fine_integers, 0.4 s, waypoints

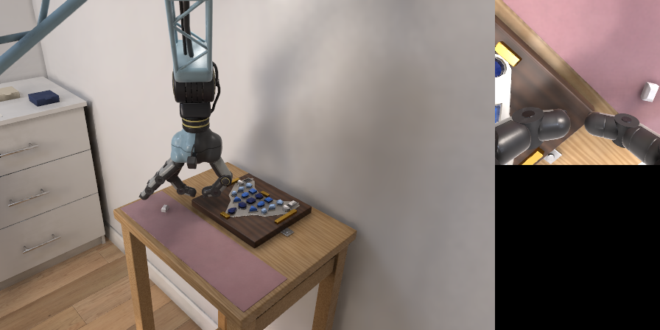R 737 173 920, 1 -1 -100, -57 82 -1, 12, tips 0 -19 158, 30 124 157, 0 17 160, -30 122 159. Camera 155 -405 1449, 70 53 -48, 61 -79 3
73731,17285,92010,-9325,29898,-156,1237,0,-1886,15757,3034,12415,15727,0,1681,16030,-3034,12220,15929

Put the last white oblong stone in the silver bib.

67659,23018,90373,-6605,30662,-23,1266,0,-1915,15789,3034,12432,15749,0,1697,16023,-3034,12514,15641
